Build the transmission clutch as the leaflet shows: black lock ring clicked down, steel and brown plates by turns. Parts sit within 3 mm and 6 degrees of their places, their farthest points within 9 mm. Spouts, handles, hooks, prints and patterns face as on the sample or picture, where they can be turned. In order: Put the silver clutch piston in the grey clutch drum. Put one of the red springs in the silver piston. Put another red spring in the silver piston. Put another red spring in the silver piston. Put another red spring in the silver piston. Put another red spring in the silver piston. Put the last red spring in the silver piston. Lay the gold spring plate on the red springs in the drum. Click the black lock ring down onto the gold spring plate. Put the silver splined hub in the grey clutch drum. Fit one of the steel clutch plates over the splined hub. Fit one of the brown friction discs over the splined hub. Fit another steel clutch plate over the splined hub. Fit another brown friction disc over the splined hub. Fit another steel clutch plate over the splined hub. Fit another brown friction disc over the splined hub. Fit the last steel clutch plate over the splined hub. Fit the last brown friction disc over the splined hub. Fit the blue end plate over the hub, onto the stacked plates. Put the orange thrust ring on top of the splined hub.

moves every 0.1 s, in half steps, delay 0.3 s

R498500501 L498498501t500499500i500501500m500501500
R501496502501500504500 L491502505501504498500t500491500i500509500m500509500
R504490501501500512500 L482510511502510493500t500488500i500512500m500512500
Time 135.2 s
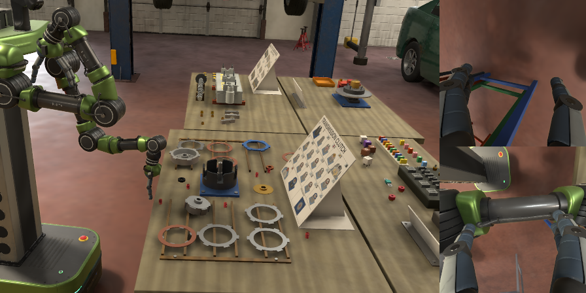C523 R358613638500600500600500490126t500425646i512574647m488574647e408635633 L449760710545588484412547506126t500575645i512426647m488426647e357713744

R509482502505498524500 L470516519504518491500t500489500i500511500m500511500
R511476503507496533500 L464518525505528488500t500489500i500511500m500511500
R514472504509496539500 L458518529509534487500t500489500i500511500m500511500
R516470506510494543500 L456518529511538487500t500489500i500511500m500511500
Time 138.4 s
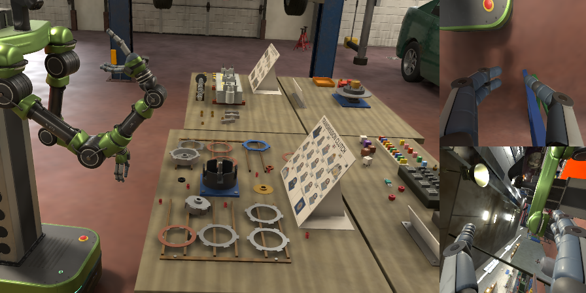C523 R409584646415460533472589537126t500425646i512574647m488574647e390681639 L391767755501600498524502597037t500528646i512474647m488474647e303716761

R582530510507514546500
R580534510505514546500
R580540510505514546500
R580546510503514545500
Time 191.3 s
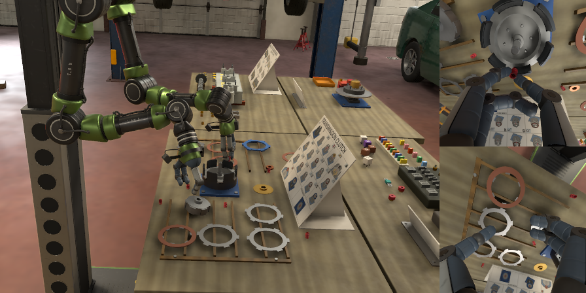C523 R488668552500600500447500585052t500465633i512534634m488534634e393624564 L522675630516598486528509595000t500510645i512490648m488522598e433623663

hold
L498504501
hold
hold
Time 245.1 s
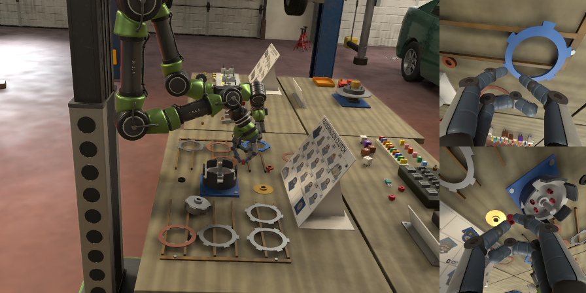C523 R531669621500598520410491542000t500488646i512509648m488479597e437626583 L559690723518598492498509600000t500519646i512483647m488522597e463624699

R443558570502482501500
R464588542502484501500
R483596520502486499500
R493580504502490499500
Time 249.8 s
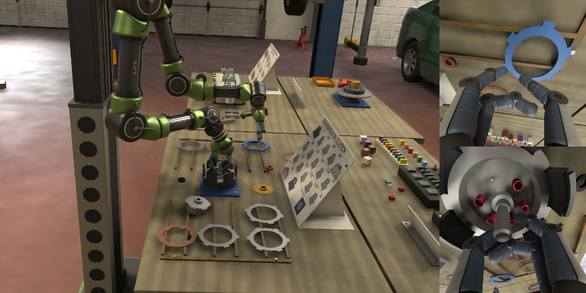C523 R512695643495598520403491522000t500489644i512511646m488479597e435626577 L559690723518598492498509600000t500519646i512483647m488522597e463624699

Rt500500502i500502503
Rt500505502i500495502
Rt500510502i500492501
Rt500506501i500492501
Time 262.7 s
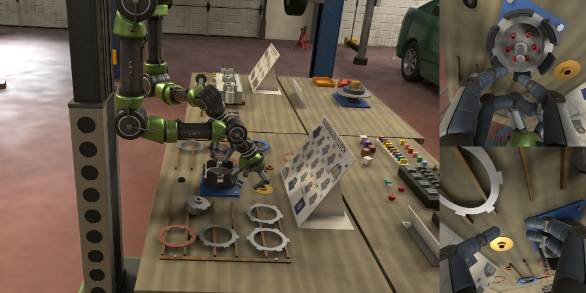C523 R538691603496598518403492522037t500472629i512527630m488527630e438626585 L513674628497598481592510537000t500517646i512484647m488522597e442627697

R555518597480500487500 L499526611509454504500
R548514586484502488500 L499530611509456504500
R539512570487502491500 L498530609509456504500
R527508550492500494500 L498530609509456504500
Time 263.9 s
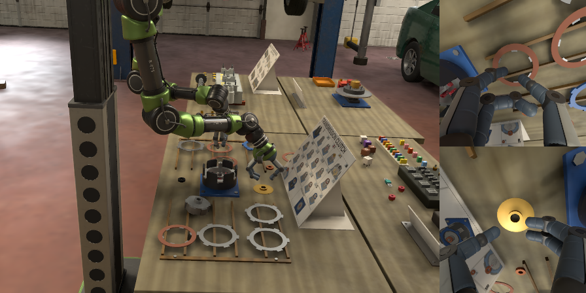C523 R556697631509600498403509523037t500472629i512527630m488527630e460625595 L514686685501600495535504594000t500517646i512484647m488522597e427625703

L500510542504482501500
L500504521
hold
R498498499 L498500501
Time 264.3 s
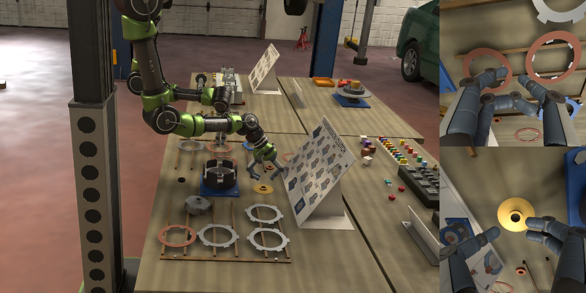C523 R556697631509600498403509523037t500472629i512527630m488527630e461625595 L514690700500600499515501599000t500517646i512484647m488522597e427625699

hold
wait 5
R498516499
R496532499
R496542499
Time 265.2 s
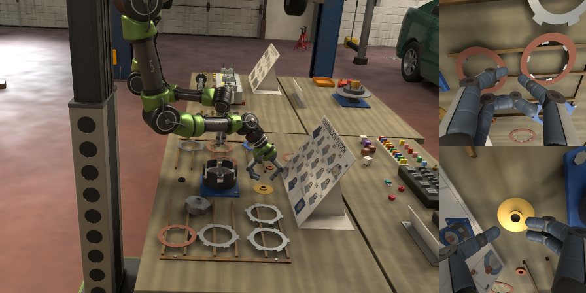C523 R556697631509600498403509523037t500472629i512527630m488527630e461625595 L514690701500600500513500599000t500517646i512484647m488522597e427625699

R496538501
R496532501
R498524501
hold
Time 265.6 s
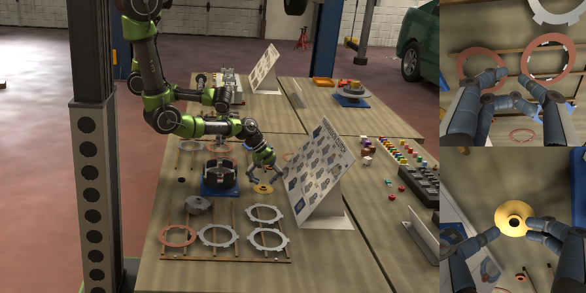C523 R556703631509600498403509523037t500472629i512527630m488527630e461625595 L514690701500600500513500599000t500517646i512484647m488522597e427625699

hold
hold
hold
Rt500508500i500492500m500492500
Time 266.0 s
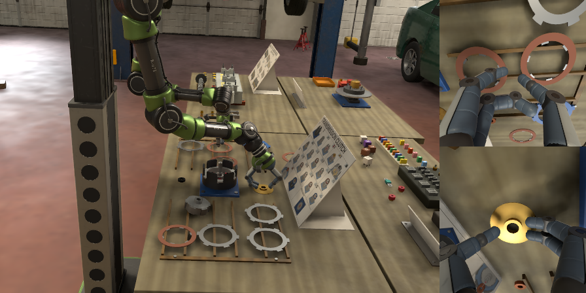C523 R555707631509600498403509523037t500472629i512527630m488527630e463624596 L514690701500600500513500599000t500517646i512484647m488522597e427625699

Rt500512500i500488500m500488500
Rt500512500i500488500m500488500
Rt500501500i500499500m500499500
Rt500506497i500496498m500496498
R498500499t500511492i500492495m500492495
Rt500518489i500485493m500486493
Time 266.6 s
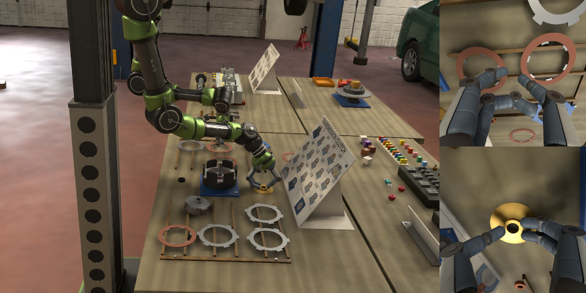C523 R556707631509600498403509523018t500482629i512517631m488518630e463624596 L514690701500600500513500599000t500517646i512484647m488522597e427625699

hold
hold
hold
R498484501 Lt500508499i500492500m500470542
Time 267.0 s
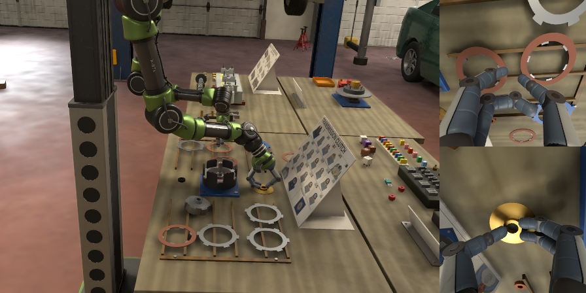C523 R555707631509600498403509523017t500483628i512517630m488517630e463624596 L514690701500600500513500599000t500517646i512484647m488522597e427625699

R498466501 Lt500516499i500484500m500455547
R498448501 Lt500523499i500476500m500442541
R496434499 Lt500527500i500473500m500453517
R488420501 Lt500528500i500472500m500456505
R474410503 Lt500526500i500471500m500467501
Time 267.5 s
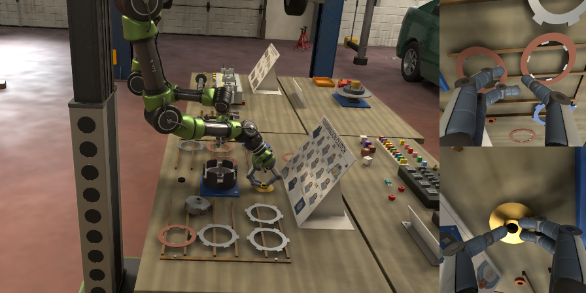C523 R555702631509600498403509523016t500483628i512516630m488517630e461625595 L514690701500600500513500599035t500531646i512471647m488486642e427625699

R447412505 Lt500528499i500476500m500469500
R419424507 Lm500482500
R396440507 Li500489499m500488499
R381452507 Lm500493499
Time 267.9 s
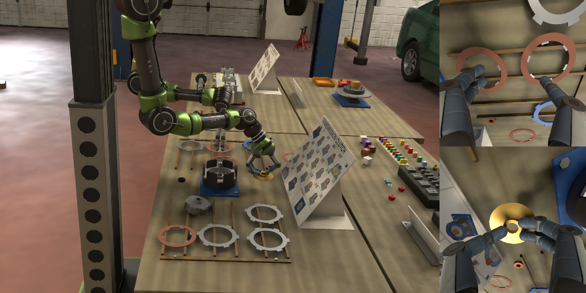C523 R553690632509600498403509523016t500483628i512516630m488517630e458625594 L514690701500600500513500599099t500559646i512441648m488444647e427625699

R376462504
R376470502
R386480502
R401490502
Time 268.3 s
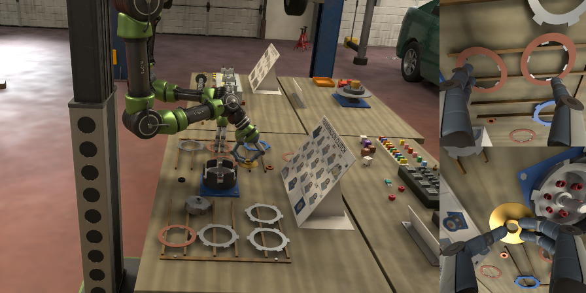C523 R536680633509600498403509523016t500483628i512516631m488517630e446627587 L514690701500600500513500599126t500575645i512427647m488427647e427625699

R427502500
R452510499501500502500
R475510499
R488506501
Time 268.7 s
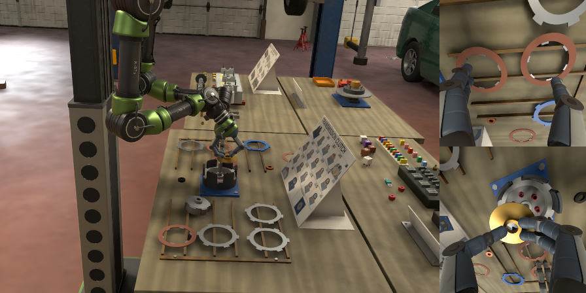C523 R516677633509600498403509523016t500483628i512516631m488517630e435626575 L514690701500600500513500599126t500576645i512426647m488426646e427625699

hold
hold
hold
hold
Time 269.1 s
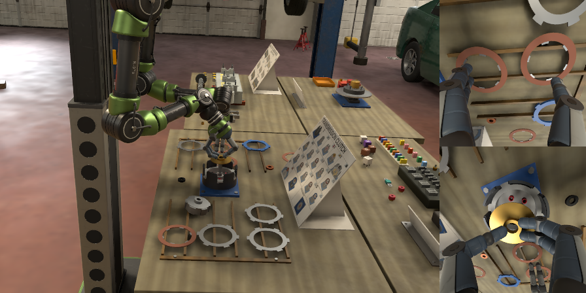C523 R513678633509600498403509523016t500483628i512516631m488517630e434625573 L514690701500600500513500599126t500576645i512426647m488426646e427625699

hold
R498506499499500502500
R496514499
R496522499499500502500
R498526501
R498532501
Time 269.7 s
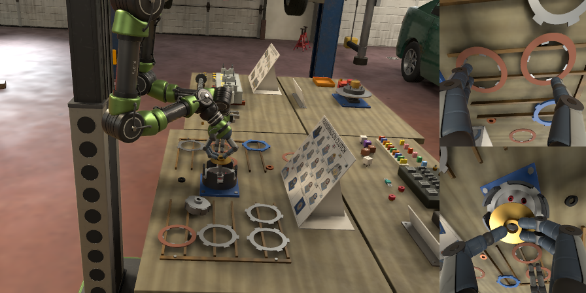C523 R512679633507600498403508523016t500483628i512516631m488517630e434625574 L514690701500600500513500599126t500576645i512426647m488426646e427625699

R498542501
R498548501500500500500
R498550501
R498544499
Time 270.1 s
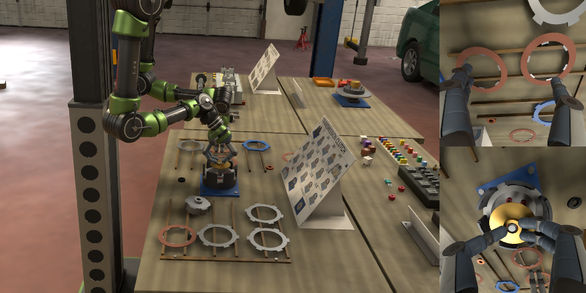C523 R512684633507600498403507523016t500483628i512516631m488517630e434625574 L514690701500600500513500599126t500576645i512426647m488426646e427625699

R498534499
R498520499
hold
hold
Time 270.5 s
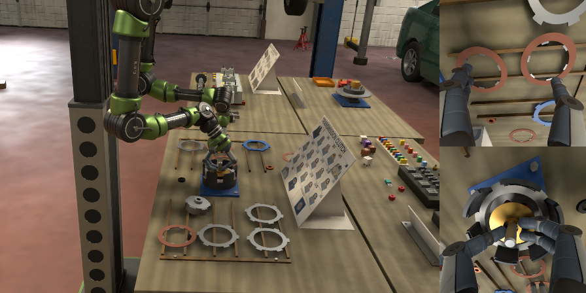C523 R512692633507600497403507523016t500483628i512516630m488517630e435626575 L514690701500600500513500599126t500576645i512426647m488426646e427625699

hold
Rt500509495i500493496m500493497
Rt500500501i500499500m500499500
Rt500498500i500501500m500501500
Rt500497500i500503500m500503500
R498502501t500496500i500505500m500505500
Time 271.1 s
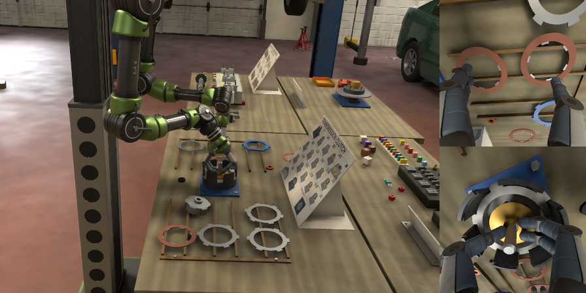C523 R512694633507600498403507523016t500483629i512516631m488517630e435626575 L514690701500600500513500599126t500576645i512426647m488426646e427625699

Rt500493500i500507500m500506500
Rt500493501i500508500m500505500
Rt500496500i500508500
R496500499i500508500
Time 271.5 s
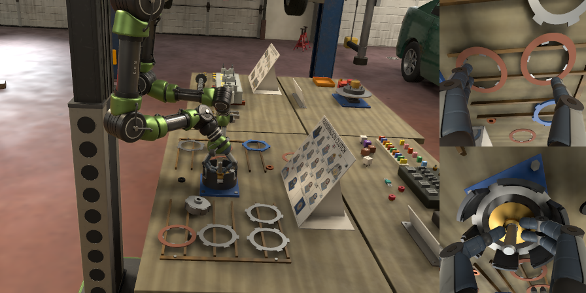C523 R512694633507600498403507523022t500480629i512518630m488520630e435626575 L514690701500600500513500599126t500576645i512426647m488426646e427625699

Rt500499500i500507501
Ri500507501
hold
Ri500507502
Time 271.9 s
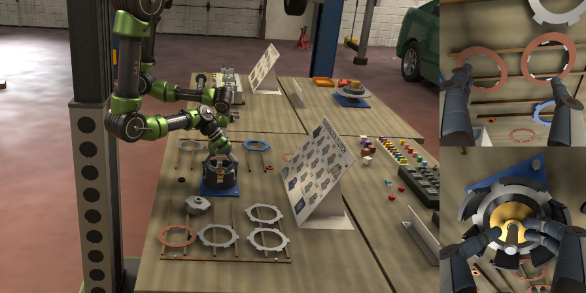C523 R513694633506600498403507523031t500475629i512522629m488524630e435626575 L514690701500600500513500599126t500576645i512426647m488426646e427625699

Ri500508502
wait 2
R494470500t500498500i500511501m500503500
R492438500
R490402503i500509501
R483394507i500501500
R454434520i500495499
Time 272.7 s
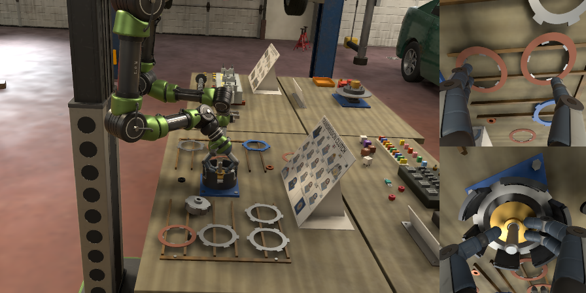C523 R513693633506600498403506523034t500474629i512526631m488524630e435626575 L514690701500600500513500599126t500576645i512426647m488426646e427625699

R419490530i500494499
R390526530499500498500i500495499
R376536525i500497500
R374540518
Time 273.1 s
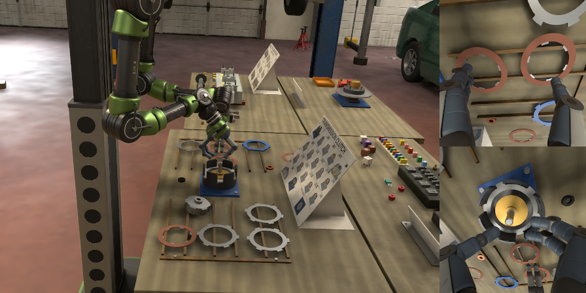C523 R508678635507600498403507523040t500472629i512531631m488527630e435625572 L514690701500600500513500599126t500576645i512426647m488426646e427625699

R379550514502500499500
R401564510
R427572508
R458566506
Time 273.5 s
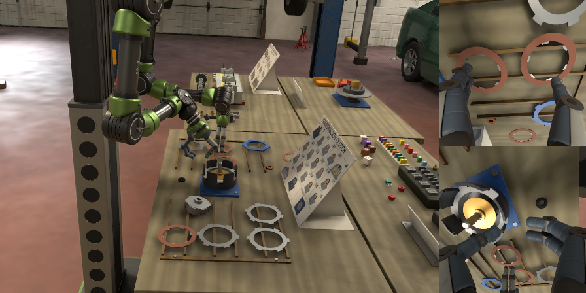C523 R490683639508600497403509523038t500472629i512527630m488527630e437624565 L514690701500600500513500599126t500576645i512426647m488426646e427625699

R478552504
R492532500
R496516499
hold
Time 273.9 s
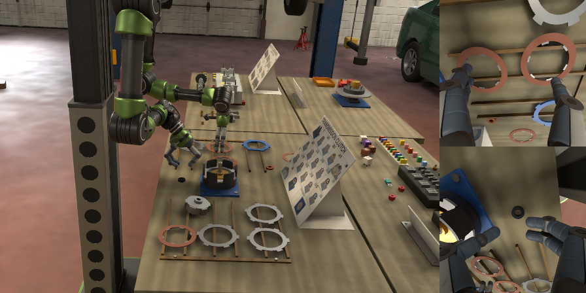C523 R476694641509600498403509523038t500472629i512527631m488527630e441624563 L514690701500600500513500599126t500576645i512426647m488426646e427625699

hold
hold
hold
hold
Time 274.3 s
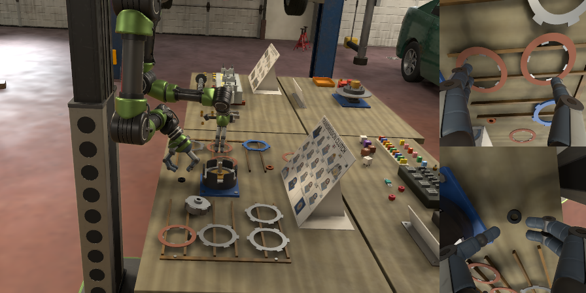C523 R475698641508600498403509523038t500472629i512527631m488527630e442624563 L514690701500600500513500599126t500576645i512426647m488426646e427625699

R499516498
R499532496
R499542496
R498540499
R498532501
R498524501
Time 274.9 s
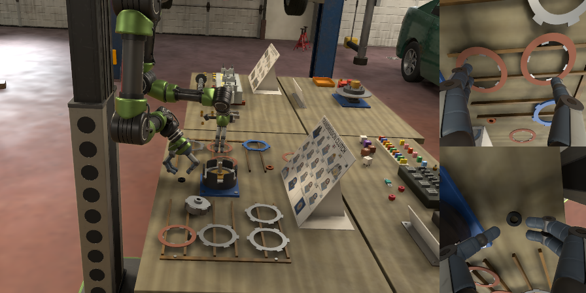C523 R475702641508600498403508523038t500472629i512527631m488527630e442624564 L514690701500600500513500599126t500576645i512426647m488426646e427625699

R498514501
hold
R499502498
R499500498
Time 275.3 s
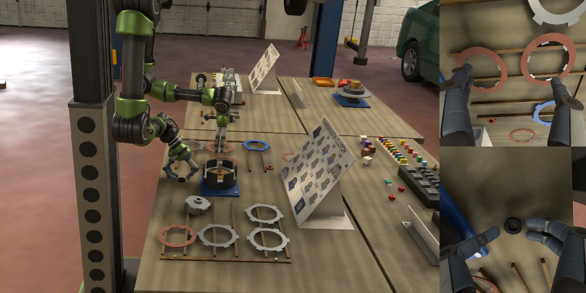C523 R475707641508600498403509523038t500472629i512527631m488527630e442624565 L514690701500600500513500599126t500576645i512426647m488426646e427625699

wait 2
Rt500508500i500492500m500492500
Rt500511500i500488500m500488500
Rt500511500i500488500m500488500
Rt500502499i500498499m500498499
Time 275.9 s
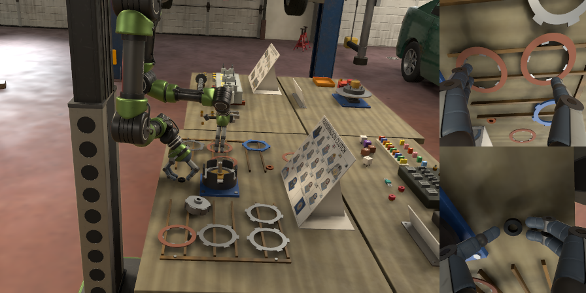C523 R475707641508600498403508523035t500473629i512526631m488526630e442624566 L514690701500600500513500599126t500576645i512426647m488426646e427625699

Rt500506497i500495498m500495498
R498500499t500506497
Rt500507497i500494498m500494498
Rt500508497
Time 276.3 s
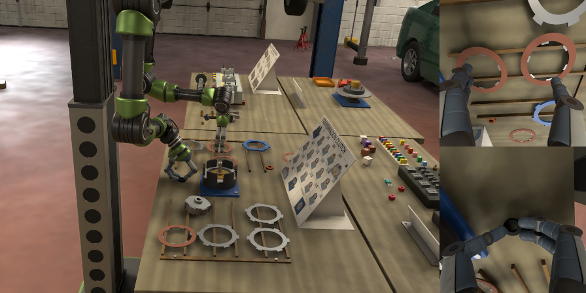C523 R475707641508600498403508523018t500482629i512517630m488517630e442624566 L514690701500600500513500599126t500576645i512426647m488426646e427625699

Rt500508496m500493497
Rt500509496i500494497
Rt500509495i500493497m500492497
Rt500510495
hold
Rt500511494i500492496m500491496
R500492500
R500474500
R500454500
R498440501
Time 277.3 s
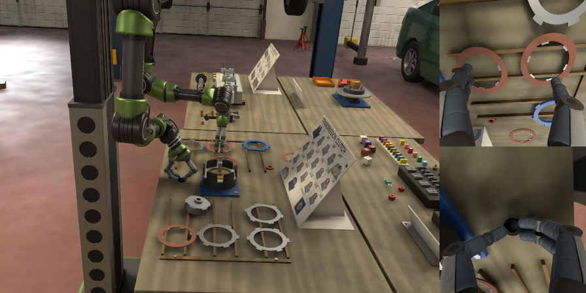C523 R475707640508600498403508523017t500483629i512516630m488517630e442624565 L514690701500600500513500599126t500576645i512426647m488426646e427625699

R505424494
R517410487
R544412479
R578426475t500512493m500490495
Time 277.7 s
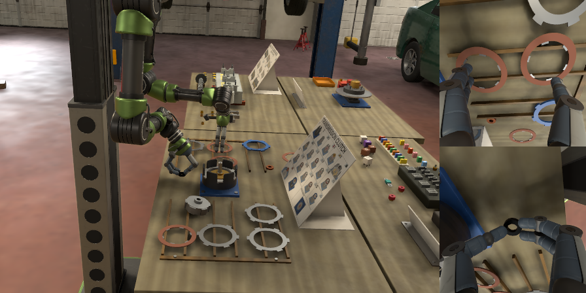C523 R475698640508600498403508523017t500483629i512516630m488517630e442624563 L514690701500600500513500599126t500576645i512426647m488426646e427625699

R607446473t500513492i500490495m500489495
R622460477t500514491i500489494m500488494
R624468481t500515490i500488494
R615474486m500487493
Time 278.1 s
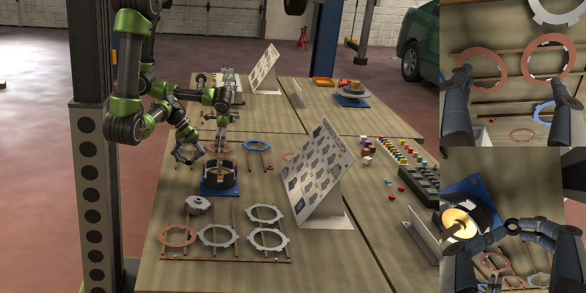C523 R484686637508600498403508523017t500483629i512516630m488517630e438623560 L514690701500600500513500599126t500576645i512426647m488426646e427625699

R597480489499500496500
R571486492
R544492494
R522496496t500514492i500489495m500488495
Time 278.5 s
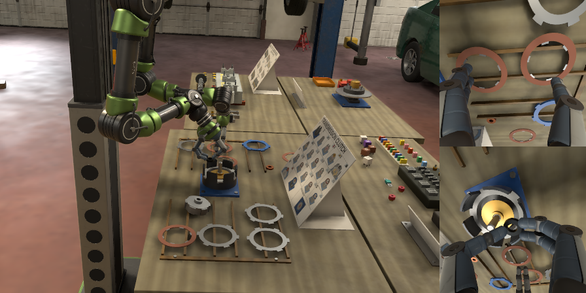C523 R504680634507600498403507523017t500483629i512516630m488517630e433624568 L514690701500600500513500599126t500576645i512426647m488426646e427625699

R508498498t500511494i500492496m500491496
hold
hold
hold
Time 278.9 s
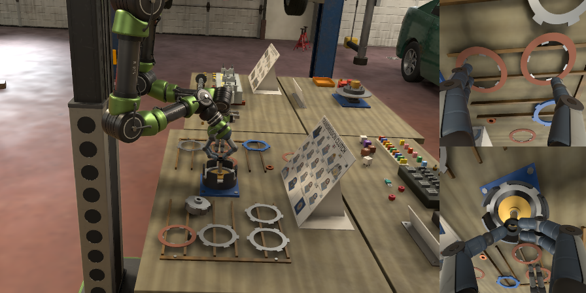C523 R512679633508600498403509523017t500483629i512516630m488517631e434625573 L514690701500600500513500599126t500576645i512426647m488426646e427625699

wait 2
R498508499
R498516499i500491496m500490495
R498526499
R498530499
R498540499
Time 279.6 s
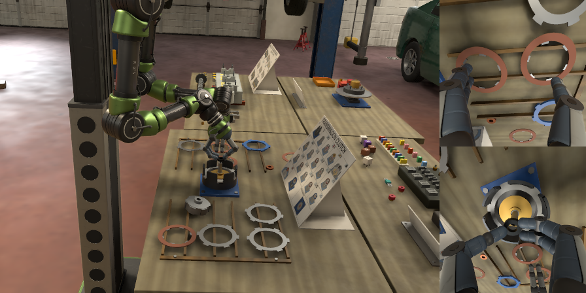C523 R512679633509600498403509523017t500483629i512516630m488517631e434625573 L514690701500600500513500599126t500576645i512426647m488426646e427625699

R498546501t500512493
R498544501
R498534501
R498524501
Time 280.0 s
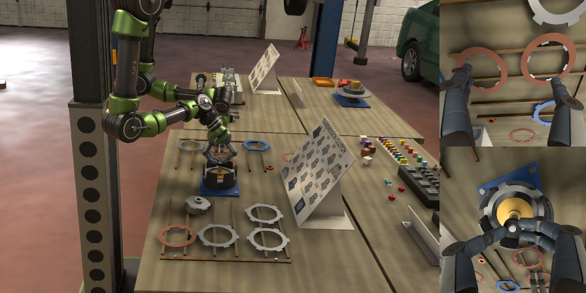C523 R512684633509600498403509523017t500483629i512516631m488517631e434625573 L514690701500600500513500599126t500576645i512426647m488426646e427625699

R498518501
R498516501
R498518499m500489495
R498522499t500514491i500489495m500488494
